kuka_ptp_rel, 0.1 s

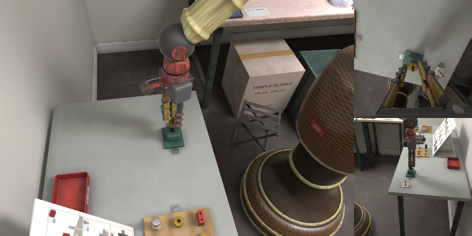R joints 11 36 22 78 0 44 161, 683 -124 98, 0 0 -100, 14 -99 0, 35. Torso joints 251. Camera 869 345 748, -24 -57 -79, -94 34 4

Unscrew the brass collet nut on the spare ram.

PTP_REL {A1 0.03, A2 0.04, A3 -0.03, A4 -0.04, A5 0.06, A6 0.13, A7 0.49}
GRIP(0.1)
